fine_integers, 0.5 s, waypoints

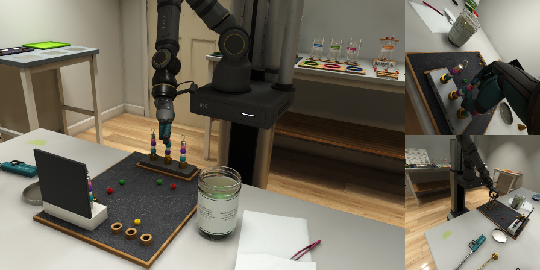R 459 -5 834, 5 3 -100, 89 45 5, 9, tips 14 23 90, 15 53 92, 6 36 59. Base. Camera 1122 429 1201, -82 -41 -40, -46 89 4
45910,-550,83368,16308,26540,744,916,1397,2310,9026,1471,5346,9210,558,3625,5861,0,0,0

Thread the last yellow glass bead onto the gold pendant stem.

48798,379,87401,14957,27347,674,1158,1406,2264,9027,1451,5698,9112,558,3632,6132,6,2,0
